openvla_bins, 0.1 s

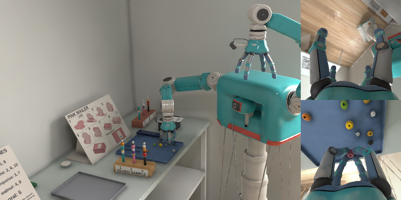R 105 235 1945, 5 95 31, 100 -6 4, 14, tips 0 -14 122, 13 0 123, 0 13 123, -14 0 123. L 390 -101 1262, 3 95 31, -75 -18 64, 126, tips 0 73 123, 73 0 123, 0 -73 123, -73 0 123. Base. Camera 1713, -4 -95 -31

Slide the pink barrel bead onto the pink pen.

123 111 137 128 128 128 0 128 128 128 128 128 128 128 128 128 128 128 128 128 128 128 128 128 128 255 128 128 128 128 128 128 128 128 128 128 128 128 128 128 128
